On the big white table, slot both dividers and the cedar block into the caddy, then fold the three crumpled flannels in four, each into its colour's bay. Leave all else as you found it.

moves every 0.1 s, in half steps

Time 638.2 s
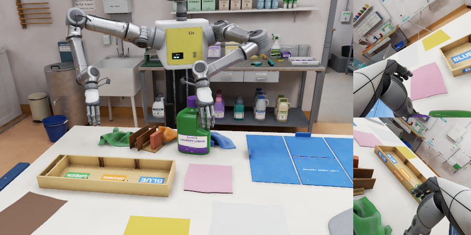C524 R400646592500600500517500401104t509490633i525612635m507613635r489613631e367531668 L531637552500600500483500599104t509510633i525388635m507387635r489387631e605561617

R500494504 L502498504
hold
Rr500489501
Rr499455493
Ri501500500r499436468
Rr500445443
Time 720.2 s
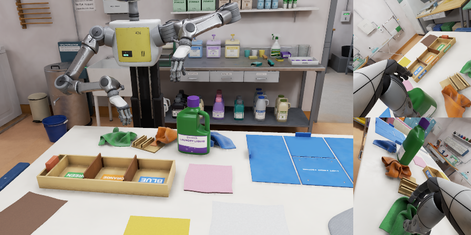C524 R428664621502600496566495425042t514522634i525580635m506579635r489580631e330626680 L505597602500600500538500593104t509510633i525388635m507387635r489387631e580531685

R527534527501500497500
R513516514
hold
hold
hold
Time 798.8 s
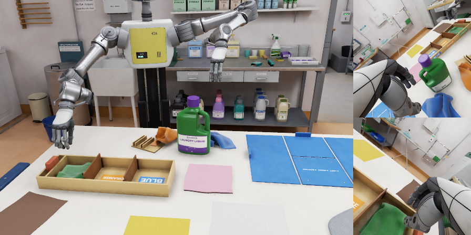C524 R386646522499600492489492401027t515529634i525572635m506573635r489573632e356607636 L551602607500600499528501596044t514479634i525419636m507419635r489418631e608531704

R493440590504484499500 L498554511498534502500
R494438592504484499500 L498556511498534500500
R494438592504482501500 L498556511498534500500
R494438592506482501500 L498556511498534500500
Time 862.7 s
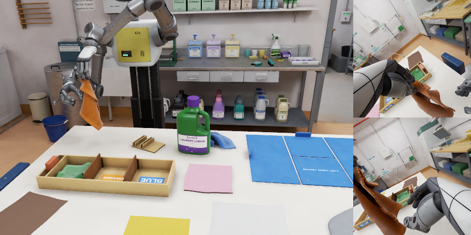C524 R365631622572547449443500418030t515528635i525574636m506573636r489575632e355656742 L388595608500600500520500598000t520443632i527426635m506426634r489430631e476507636

Lt501486493
Lt501486493
Lt501486493
Lt501486493
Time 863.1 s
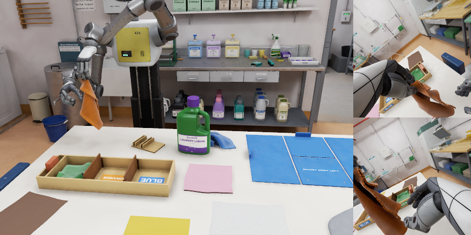C524 R365631622572547449443500418030t515528635i525574636m506573636r489575632e355656742 L388595608500600500520500598001t520443632i526426635m506426634r489430631e476507636

Lt501486494
Lt501486494
Lt501486494
Lt501486493
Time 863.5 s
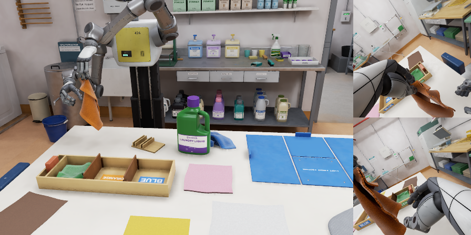C524 R365631622572547449443500418030t515528635i525574636m506573636r489575632e355656742 L388595608500600500520500598000t520443632i527426635m506426634r489430631e476507636

Lt501486493
Lt501486493
Lt501486493
Lt501486493
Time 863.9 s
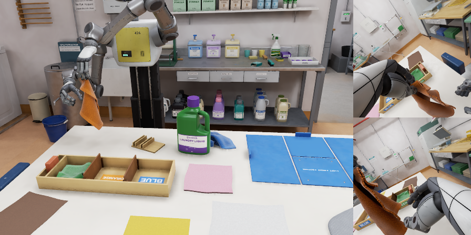C524 R365631622572547449443500418030t515528635i525574636m506573636r489575632e355656742 L388595608500600500520500598001t520443632i526426635m506426634r489430631e476507636

Lt501486494
Lt501486494
Lt501486494
Lt501486493
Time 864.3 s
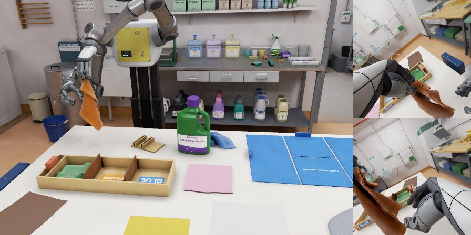C524 R365631622572547449443500418030t515528635i525574636m506573636r489575632e355656742 L388595608500600500520500598000t520443632i527426635m506426634r489430631e476507636

Lt501486493
Lt501486493
Lt501486493
Lt501486493
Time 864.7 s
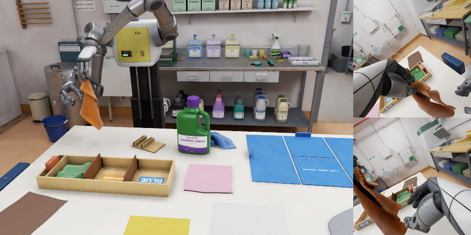C524 R365631622572547449443500418030t515528635i525574636m506573636r489575632e355656742 L388595608500600500520500598000t520443632i526426635m506426634r489430631e476507636

Lt501486493
Lt501486494
Lt501486494
Lt501486494
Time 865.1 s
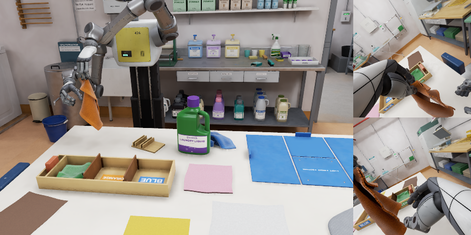C524 R365631622572547449443500418030t515528635i525574636m506573636r489575632e355656742 L388595608500600500520500598000t520443632i527426635m506426634r489430631e476507636

Lt501486493
Lt501486493
Lt501486493
Lt501486493
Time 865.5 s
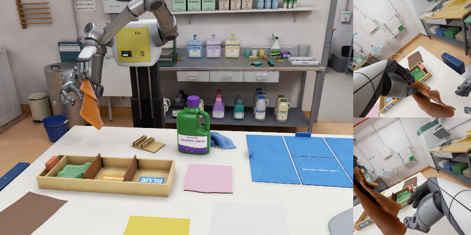C524 R365631622572547449443500418030t515528635i525574636m506573636r489575632e355656742 L388595608500600500520500598000t520443632i527426635m506426634r489430631e476507636

Lt501486493
Lt501486494
Lt501486494
Lt501486494
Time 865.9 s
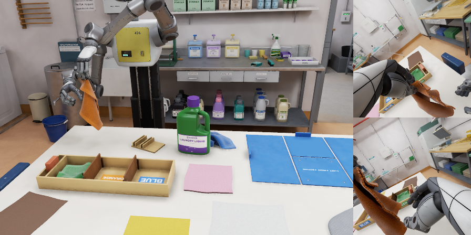C524 R365631622572547449443500418030t515528635i525574636m506573636r489575632e355656742 L388595608500600500520500598000t520443632i527426635m506426634r489430631e476507636

Lt501486493
Lt501486493
Lt501486493
Lt501486493
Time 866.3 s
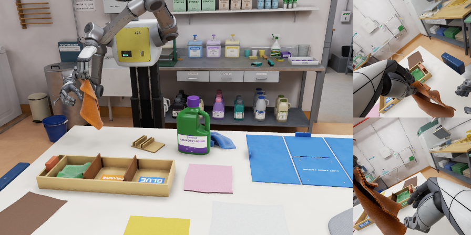C524 R365631622572547449443500418030t515528635i525574636m506573636r489575632e355656742 L388595608500600500520500598000t520443632i527426635m506426634r489430631e476507636

Lt501486493
Lt501486493
Lt501486494
Lt501486494
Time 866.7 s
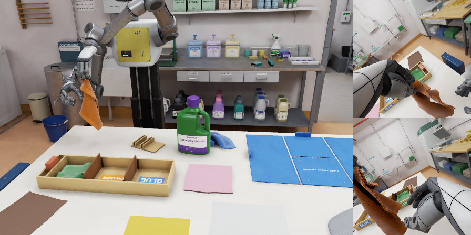C524 R365631622572547449443500418030t515528635i525574636m506573636r489575632e355656742 L388595608500600500520500598000t520443632i526426635m506426634r489430631e476507636

Lt501486494
Lt501486493
Lt501486493
Lt501486493
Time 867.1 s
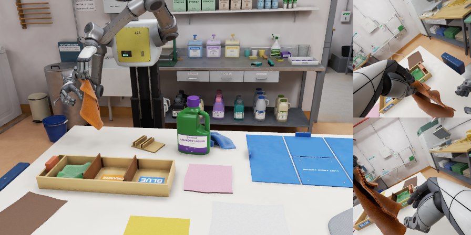C524 R365631622572547449443500418030t515528635i525574636m506573636r489575632e355656742 L388595608500600500520500598000t520443632i527426635m506426634r489430631e476507636

Lt501486493
Lt501486493
Lt501486494
Lt501486494
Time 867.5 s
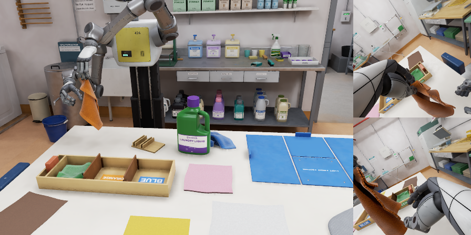C524 R365631622572547449443500418030t515528635i525574636m506573636r489575632e355656742 L388595608500600500520500598000t520443632i526426635m506426634r489430631e476507636

Lt501486494
Lt501486493
Lt501486493
Lt501486493
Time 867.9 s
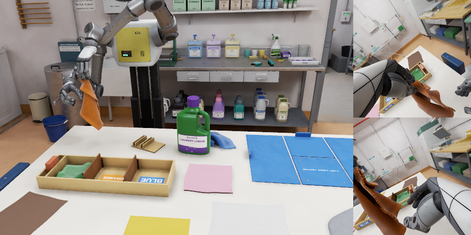C524 R365631622572547449443500418030t515528635i525574636m506573636r489575632e355656742 L388595608500600500520500598000t520443632i527426635m506426634r489430631e476507636

Lt501486493
Lt501486493
Lt501486493
Lt501486494
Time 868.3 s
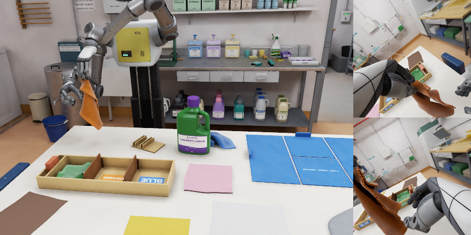C524 R365631622572547449443500418030t515528635i525574636m506573636r489575632e355656742 L388595608500600500520500598001t520443632i526426635m506426634r489430631e476507636

Lt501486494
Lt501486494
Lt501486493
Lt501486493
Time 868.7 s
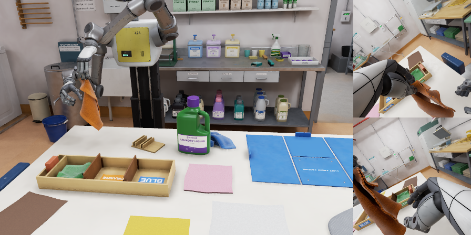C524 R365631622572547449443500418030t515528635i525574636m506573636r489575632e355656742 L388595608500600500520500598000t520443632i527426635m506426634r489430631e476507636

Lt501486493
Lt501486493
Lt501486493
Lt501486494
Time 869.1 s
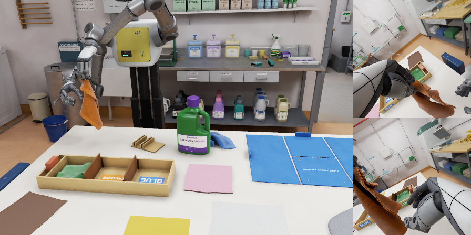C524 R365631622572547449443500418030t515528635i525574636m506573636r489575632e355656742 L388595608500600500520500598001t520443632i526426635m506426634r489430631e476507636

Lt501486494
Lt501486494
Lt501486493
Lt501486493
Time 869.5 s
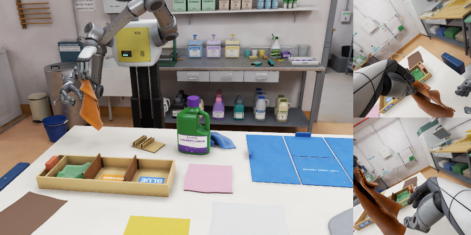C524 R365631622572547449443500418030t515528635i525574636m506573636r489575632e355656742 L388595608500600500520500598000t520443632i527426635m506426634r489430631e476507636

Lt501486493
Lt501486493
Lt501486493
Lt501486493
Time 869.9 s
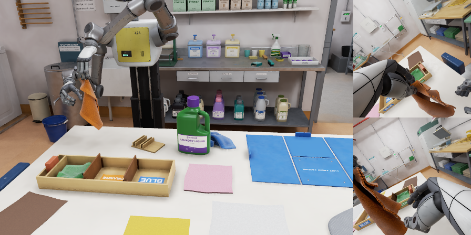C524 R365631622572547449443500418030t515528635i525574636m506573636r489575632e355656742 L388595608500600500520500598001t520443632i526426635m506426634r489430631e476507636

Lt501486494
Lt501486494
Lt501486494
Lt501486493
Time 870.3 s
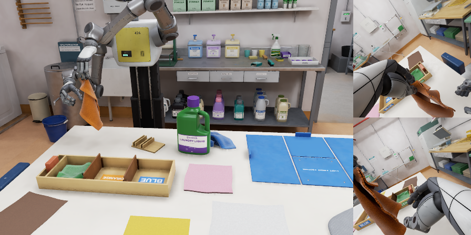C524 R365631622572547449443500418030t515528635i525574636m506573636r489575632e355656742 L388595608500600500520500598000t520443632i527426635m506426634r489430631e476507636

Lt501486493
Lt501486493
Lt501486493
Lt501486493
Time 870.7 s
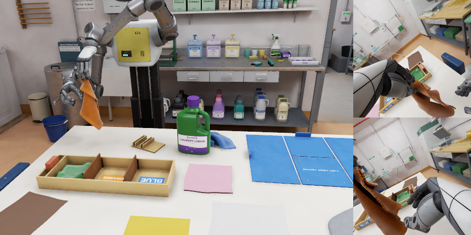C524 R365631622572547449443500418030t515528635i525574636m506573636r489575632e355656742 L388595608500600500520500598001t520443632i526426635m506426634r489430631e476507636

Lt501486494
Lt501486494
Lt501486494
Lt501486493
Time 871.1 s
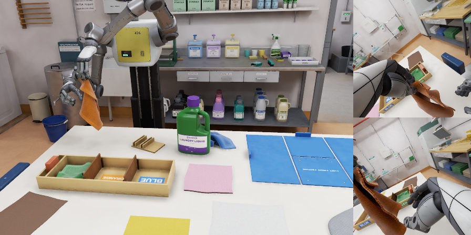C524 R365631622572547449443500418030t515528635i525574636m506573636r489575632e355656742 L388595608500600500520500598000t520443632i527426635m506426634r489430631e476507636

Lt501486493
Lt501486493
Lt501486493
Lt501486493
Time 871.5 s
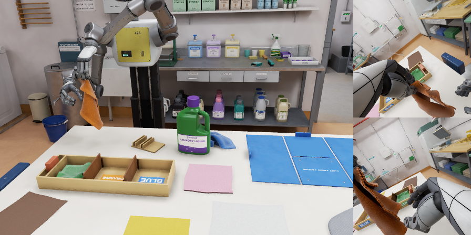C524 R365631622572547449443500418030t515528635i525574636m506573636r489575632e355656742 L388595608500600500520500598000t520443632i526426635m506426634r489430631e476507636

Lt501486493
Lt501486494
Lt501486494
Lt501486494
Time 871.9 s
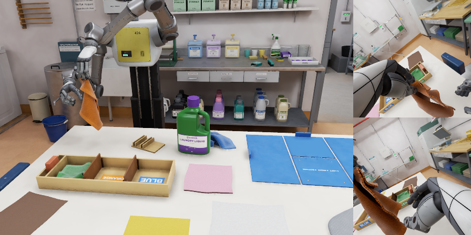C524 R365631622572547449443500418030t515528635i525574636m506573636r489575632e355656742 L388595608500600500520500598000t520443632i527426635m506426634r489430631e476507636

Lt501486493
Lt501486493
Lt501486493
Lt501486493
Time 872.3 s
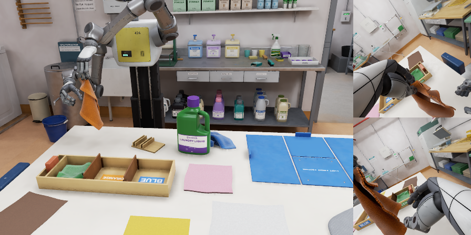C524 R365631622572547449443500418030t515528635i525574636m506573636r489575632e355656742 L388595608500600500520500598000t520443632i527426635m506426634r489430631e476507636

Lt501486493
Lt501486494
Lt501486494
Lt501486494
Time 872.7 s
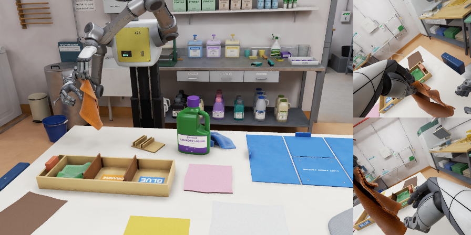C524 R365631622572547449443500418030t515528635i525574636m506573636r489575632e355656742 L388595608500600500520500598000t520443632i527426635m506426634r489430631e476507636

Lt501486493
Lt501486493
Lt501486493
Lt501486493
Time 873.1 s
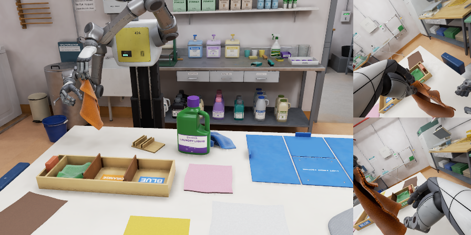C524 R365631622572547449443500418030t515528635i525574636m506573636r489575632e355656742 L388595608500600500520500598000t520443632i527426635m506426634r489430631e476507636

Lt501486493
Lt501486494
Lt501486494
Lt501486494
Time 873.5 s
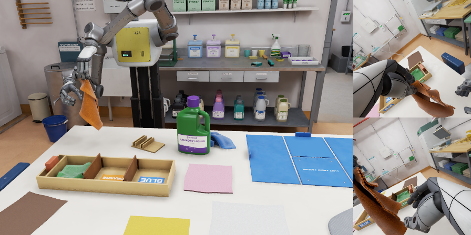C524 R365631622572547449443500418030t515528635i525574636m506573636r489575632e355656742 L388595608500600500520500598000t520443632i527426635m506426634r489430631e476507636

Lt501486493
Lt501486493
Lt501486493
Lt501486493
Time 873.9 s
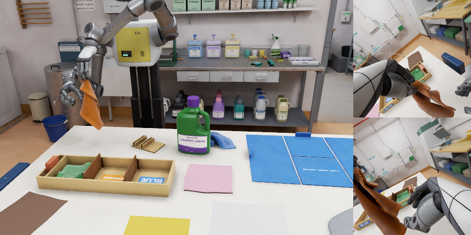C524 R365631622572547449443500418030t515528635i525574636m506573636r489575632e355656742 L388595608500600500520500598000t520443632i527426635m506426634r489430631e476507636

Lt501486493
Lt501486493
Lt501486494
Lt501486494
